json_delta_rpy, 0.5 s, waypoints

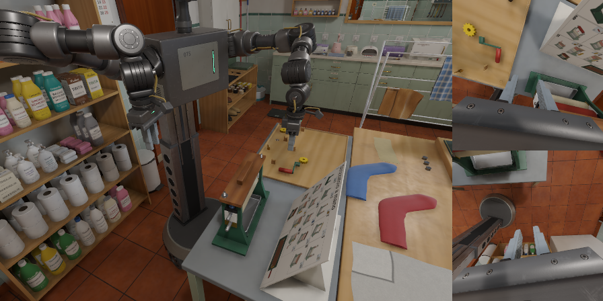R 349 -390 1231, 0 0 -100, 48 -88 0, 24. L 565 83 1096, 1 0 -100, 42 -91 1, 39. Base. Camera 958 -676 1614, -59 59 -55, 72 70 -3

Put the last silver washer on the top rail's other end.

{"right": {"position": {"x": -0.5, "y": -0.7, "z": 0.0}, "rotation": {"roll": 0.0, "pitch": 0.0, "yaw": -0.1}}, "left": {"position": {"x": -95.6, "y": 153.5, "z": -70.0}, "rotation": {"roll": -0.4, "pitch": 0.5, "yaw": 10.7}}}
